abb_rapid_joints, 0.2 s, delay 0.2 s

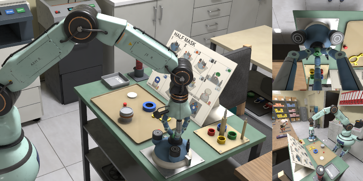R joints 32 36 79 7 57 -96, 486 -307 108, 2 0 -100, 49 87 1, 20, tips 0 -18 147, 16 9 147, -15 9 146. Torso joints 243. Base. Camera -190 -1086 896, 46 72 -52, 85 -52 3
MoveAbsJ [32.1,35.6,78.6,6.9,57.1,-96.0], vmax, fine, tool0;
g_MoveTo 20.1;
Set_thumb [0.0,-18.3,146.5];
Set_index [15.9,8.8,146.6];
Set_middle [-15.4,8.7,146.2];
Set_torso [242.9];
Set_base [0.0,0.0,0.0];

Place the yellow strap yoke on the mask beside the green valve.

MoveAbsJ [32.0,34.3,78.9,6.8,57.5,-96.0], vmax, fine, tool0;
g_MoveTo 38.8;
Set_thumb [0.0,-31.4,146.6];
Set_index [27.1,15.7,146.7];
Set_middle [-26.8,15.6,146.3];
